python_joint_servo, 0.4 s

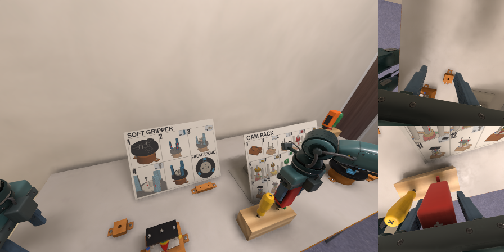R joints 87 87 -96 124 -95 83 30, 334 -372 170, -1 -1 -100, 13 -99 0, 62. L joints 99 86 -96 137 -88 93 -30, 293 320 229, 0 2 -100, 99 16 0, 53. Torso joints 497. Base. Head -8 32. Camera 118 -12 597, 84 -12 -53, -14 -99 0
right.servo_j([1.518, 1.512, -1.673, 2.164, -1.660, 1.453, 0.531])
right.gripper.move(0.062)
left.servo_j([1.735, 1.507, -1.676, 2.399, -1.533, 1.616, -0.520])
left.gripper.move(0.053)
torso.move(0.497)
base.move(0.000, 0.000, 0.000)
head.move(-0.139, 0.557)

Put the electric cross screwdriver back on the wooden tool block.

right.servo_j([1.540, 1.517, -1.646, 2.170, -1.632, 1.493, 0.529])
head.move(-0.139, 0.560)
